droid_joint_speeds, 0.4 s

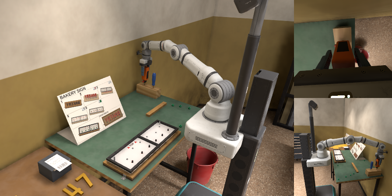R joints 21 68 36 0 76 -22, 766 -266 994, 0 1 -100, 2 -100 -1, 60. Torso joints 585. Base. Camera -340 1349 1762, 49 -74 -45, -82 -58 6

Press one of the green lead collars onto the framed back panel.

[0.00, -0.09, -0.21, 0.00, 0.30, 0.04, 0.46, 0.000, 0.000, 0.000, 0.000]
